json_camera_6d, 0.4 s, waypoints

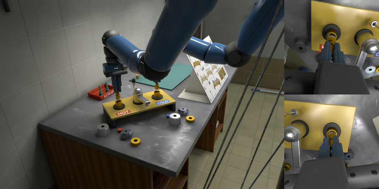R 70 -71 1126, -4 83 55, 78 -32 54, 7. L -111 -24 1060, 5 89 45, 93 -21 31, 7. Base. Camera 601, -5 -89 -45
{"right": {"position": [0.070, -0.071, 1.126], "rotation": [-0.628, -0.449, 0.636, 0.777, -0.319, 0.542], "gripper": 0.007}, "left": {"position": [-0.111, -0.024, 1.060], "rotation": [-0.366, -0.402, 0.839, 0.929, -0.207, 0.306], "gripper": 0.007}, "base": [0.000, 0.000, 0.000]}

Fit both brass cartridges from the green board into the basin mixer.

{"right": {"position": [0.070, -0.064, 1.128], "rotation": [-0.628, -0.450, 0.635, 0.777, -0.320, 0.542], "gripper": 0.000}, "left": {"position": [-0.111, -0.018, 1.063], "rotation": [-0.366, -0.402, 0.839, 0.929, -0.207, 0.306], "gripper": 0.000}, "base": [0.000, 0.000, 0.000]}
